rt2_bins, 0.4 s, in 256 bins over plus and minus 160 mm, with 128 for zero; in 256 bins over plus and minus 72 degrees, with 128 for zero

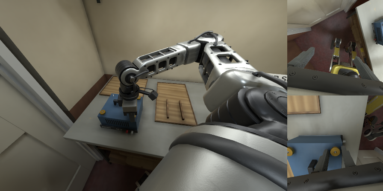R 326 -196 102, 0 0 -100, -78 63 0, 34. L 282 192 366, 0 0 -100, 0 -100 0, 110. Base. Head -42 42. Camera 102 -57 452, 55 -50 -67, -67 -74 0

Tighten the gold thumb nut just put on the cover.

0 128 128 128 128 128 62 255 128 128 128 128 128 128 0 128 128 128 128 128
